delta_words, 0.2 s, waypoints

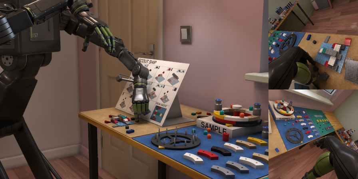R -132 69 1257, 0 100 0, 91 0 -42, 96, tips 15 -12 123, 21 106 124, 4 106 125, -13 107 122, -28 104 102. L 9 397 1517, 0 100 0, 4 0 100, 12, tips 15 -28 125, 15 -66 125, 7 -44 74, -10 -40 66, -22 -39 60. Base. Camera 416, 0 17 98, 100 1 0

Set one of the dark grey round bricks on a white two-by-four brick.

R right 0 tipaway 0 L right 1 down 5 near 1 tipaway 0 close 1t500500500i500500500m500500500r500500500l500500500 B500500500
